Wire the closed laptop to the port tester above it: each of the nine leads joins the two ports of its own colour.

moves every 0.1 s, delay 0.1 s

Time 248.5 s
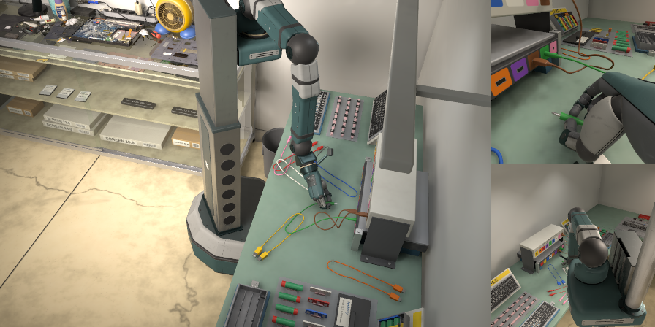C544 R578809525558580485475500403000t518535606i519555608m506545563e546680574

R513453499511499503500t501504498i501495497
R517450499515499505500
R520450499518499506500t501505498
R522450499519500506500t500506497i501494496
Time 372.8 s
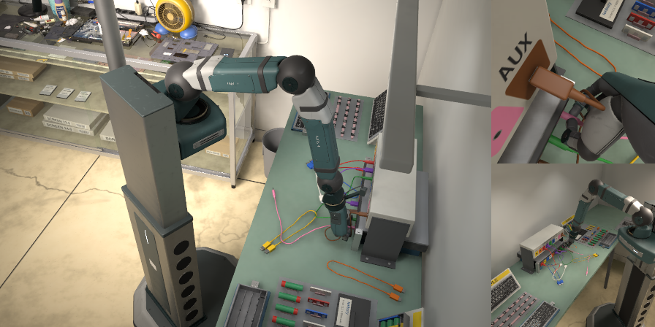C544 R588801491551574544478560423000t516537606i519554609m507545563e535664505

R500500499t501493500i499510499m500499507
R497499500500501500500t502492501i499511500
R494498501t501492501
R490495501i499504500m500500504
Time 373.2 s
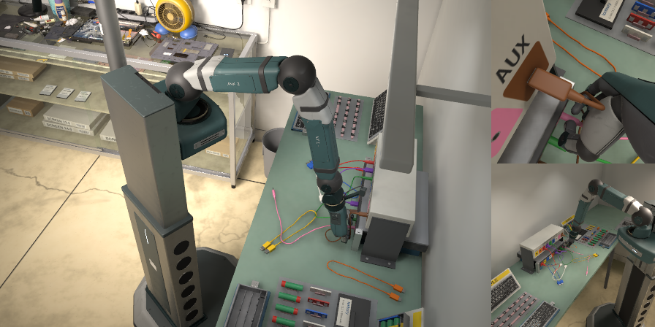C544 R588801491552574543478560424009t518530606i518564608m507543571e534663504

R486493499500501501500
R484489498500502500500t500501500i500499500
R481485498500502500500t499502500
R476480500500502500500i500498500
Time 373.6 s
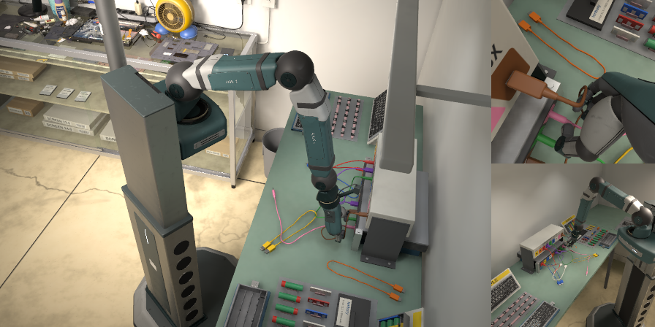C544 R582797490553574542476560424012t518527607i517566608m507543574e532657503

R470478503500502501500
R461482508501501503500
R453489512501499504500
R448495514501498505500
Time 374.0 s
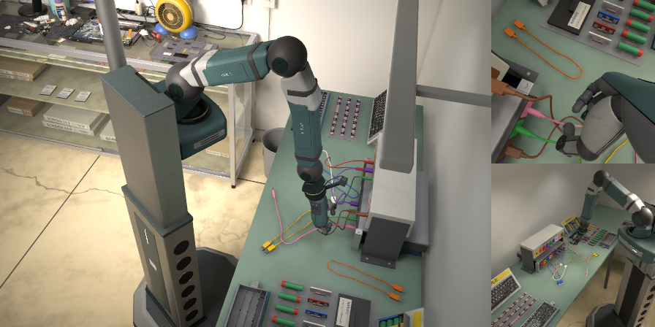C544 R567789492552575542473560425010t517529607i518565608m507543574e526646503

R445498515502498506500
R444499516502498506500
R445500519502497506500
R452502527502494507500
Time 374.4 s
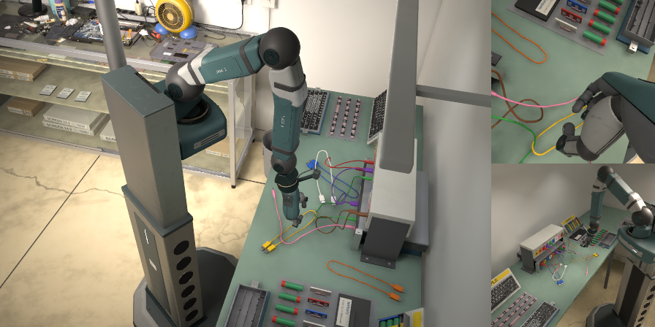C544 R543788499544578544471559425010t517529607i518565608m507543574e521642501

R462503537503488507500
R478504547503481507500
R490505554502476507500
R496507558502473507500
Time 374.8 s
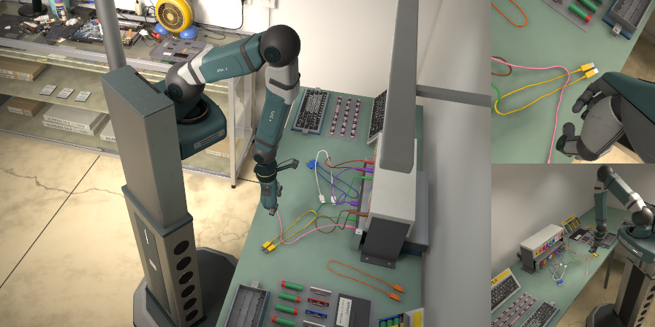C544 R528789516526580554481559422010t517529607i518565608m507543574e526643510

R495508557502472507500
R484515547501477506500
R472521533501484504500
R468523516
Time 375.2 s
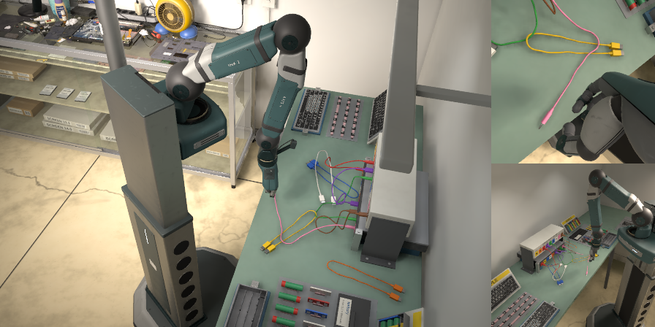C544 R522795537498580560504560420010t517529607i518565608m507543574e535650528

R471520504
R482512499500501500500
hold
hold
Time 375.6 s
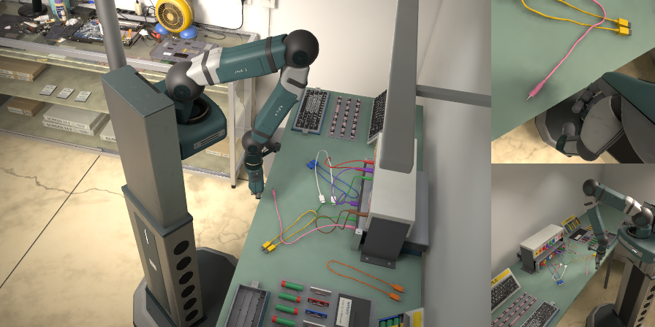C544 R511801539495580560506560420010t517529607i518565608m507543574e539659528

hold
hold
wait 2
R501500500
hold
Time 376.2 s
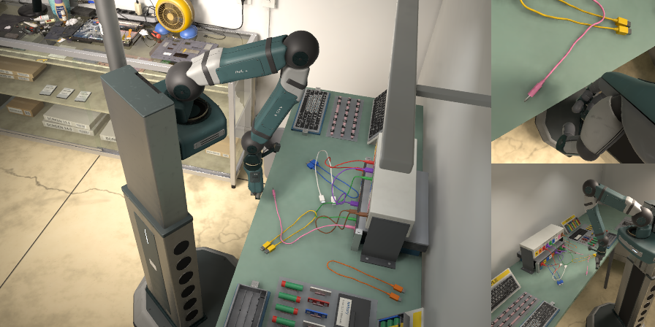C544 R512801539495580560506560420010t517529607i518565608m507543574e539659528

hold
hold
Rt509510506i503490503m499497490
Rt509517504
Rt509518502i503490502m499498492
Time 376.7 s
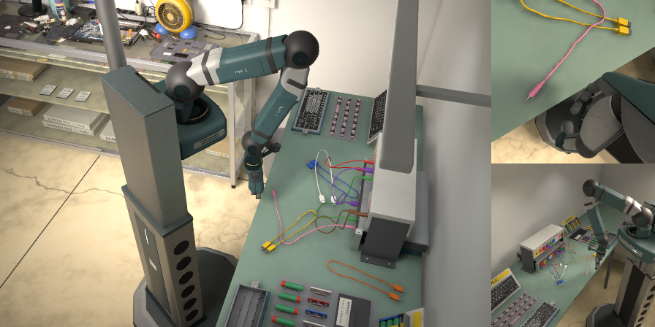C544 R512801539495580560506560420000t525540612i520556611m506541565e539659528

Rt507518500i501490501
Rt506511501i500490500
Rt505507502i499490500
Rt504504502i499490500
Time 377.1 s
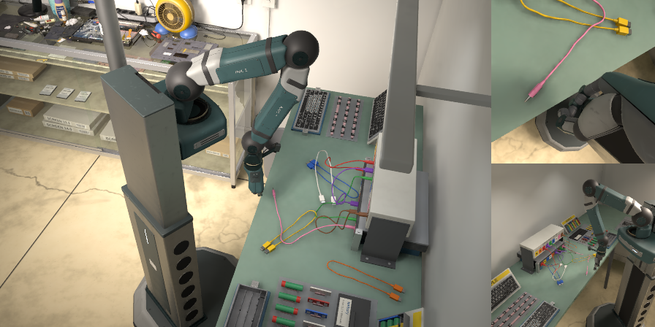C544 R512801539495580560506560420000t533549615i521550614m505540564e539659528

Rt503501502i499490499
Rt503499502i499493500
Rt503499502i500498502
Rt503499502i501501504
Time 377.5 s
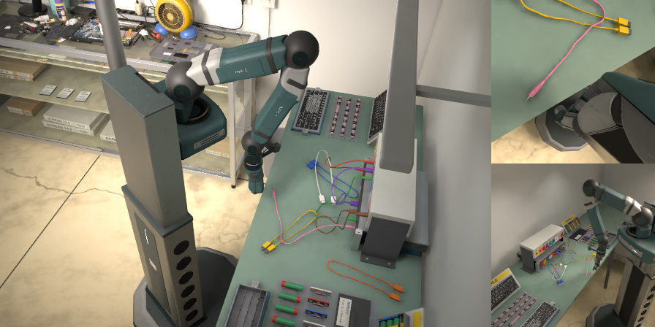C544 R512801539495580560506560420000t537549618i520542615m505540564e539659528

Rt503498501i501503504
Rt503498501i500505504
Rt504498501
R499500500t504498501i500502502
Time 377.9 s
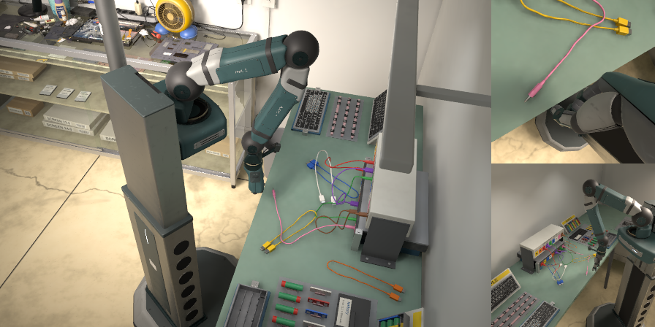C544 R512801539495580560506560420000t541546620i520547620m505540564e539659528

Rt506499500
Rt505499499
hold
hold
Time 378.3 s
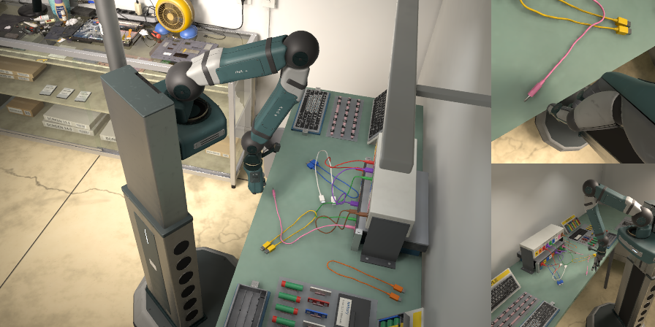C544 R512801539495580560506560420000t547545619i521547621m505540564e539659528

R507503500
R515507501
R521510501500499500500
R524512500
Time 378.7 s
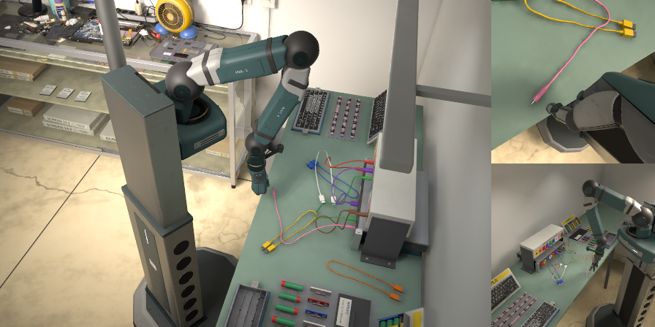C544 R517804540495580560507560420000t547545619i521547621m505540564e539660529

R521514500
R515515500
R508513500
R503511500
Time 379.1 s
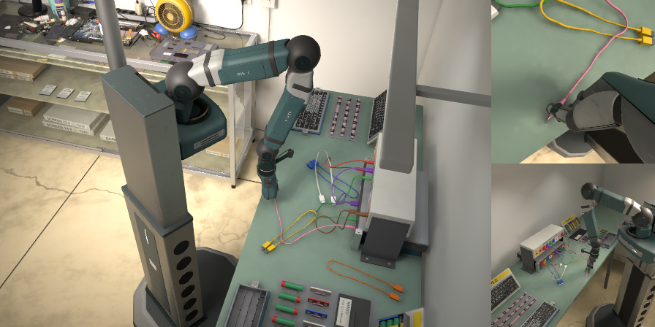C544 R524810540494580560507560420000t547545619i521547621m505540564e541665530

R501508500
R499506500
hold
R500501500i500501500
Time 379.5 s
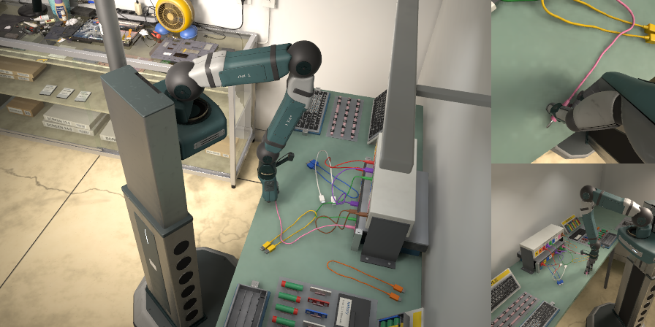C544 R524812540495580560507560420000t547545619i520546621m505540564e542667529

hold
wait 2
R500499500
Ri500501500
hold
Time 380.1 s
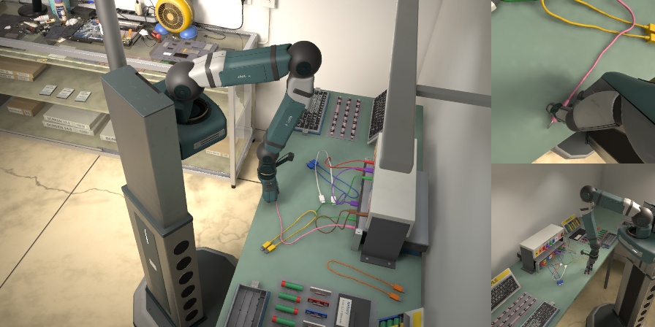C544 R524812540495580560507560420000t547545619i520547621m505540564e542667530

hold
Rt495502500
hold
hold
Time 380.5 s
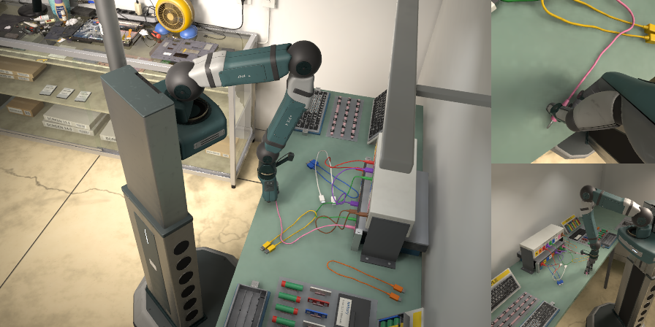C544 R524812540495580560507560420000t545546619i520547620m505540564e542667530

Rt496501501
Rt496501501
hold
hold
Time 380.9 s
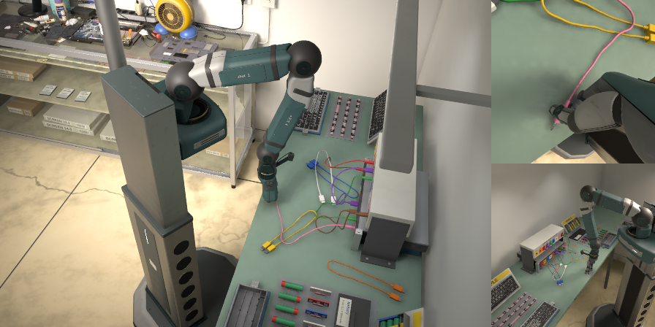C544 R524812540495580560507560420000t542546620i520547620m505540564e542667529

hold
Rt498500500
hold
hold
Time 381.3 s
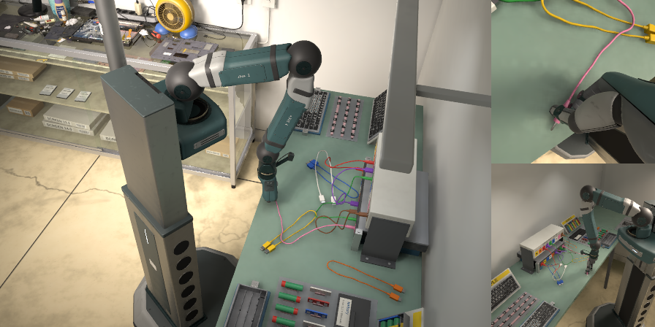C544 R524812540495580560507560420000t542546620i520547620m505540564e542667529

R500497501500499500500
R501494503
R503491511500498500500
R505490520500497500500
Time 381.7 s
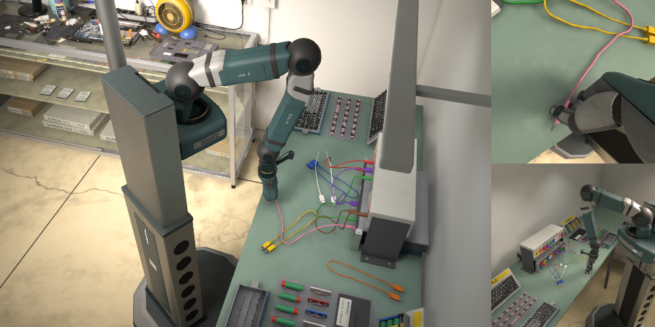C544 R525809543493580560509560421000t542546620i520547620m505540564e541665532

R507489527500495500500
R509489532500493500500
R512489535500491500500
R514490538500488500500
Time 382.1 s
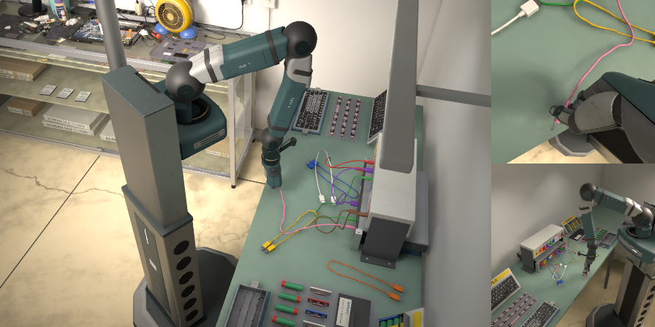C544 R528805555488580559516560422000t542546620i520547620m505540564e538659548

R516490540500486500500
R517491541500484500500
R516492539500479500500
R513493535500473500500
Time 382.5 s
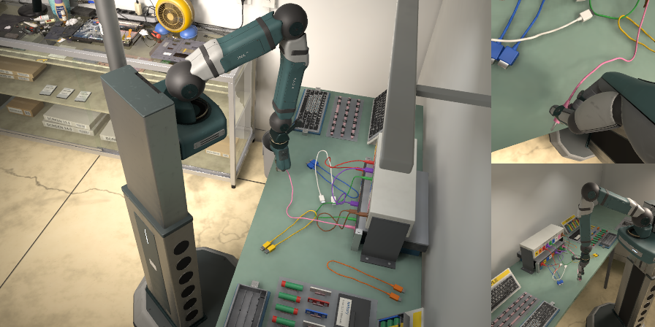C544 R534802572474580554535560428000t542546620i520547620m505540564e532654562

R508495524500469500500
R502497511500466500500
R497499501500464500500
R495499497500464500500
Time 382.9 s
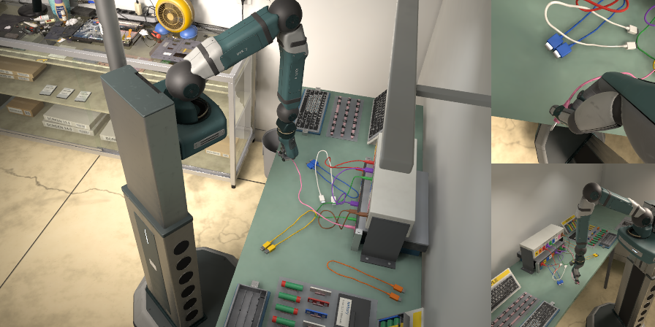C544 R534800577451580535565560454000t542546620i520547620m505540564e530653566

R494500495500464500500
R495501493500464500500
R497502490500464500500
R499502487500463500500
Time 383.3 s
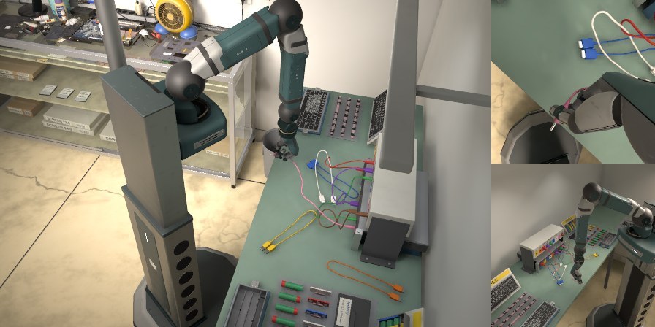C544 R532801573440580505579560493000t542546620i520547620m505540564e531654565

R500502484500463500500
R501503481500464500500
R501504479500464500500
R501504477500464500500
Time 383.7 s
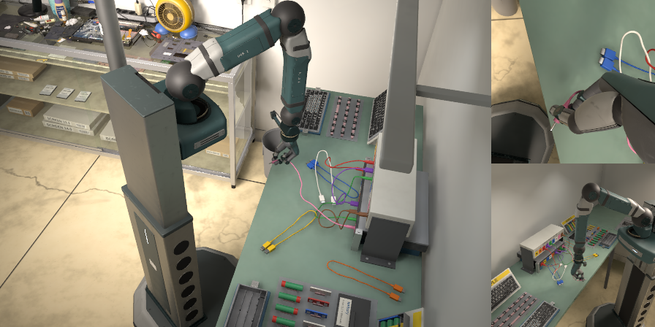C544 R533802563448580470569560540000t542546620i520547620m505540564e533655562

R500505473500464500500
R500506467500464500500
R500507462500466500500
R499507459500469500500
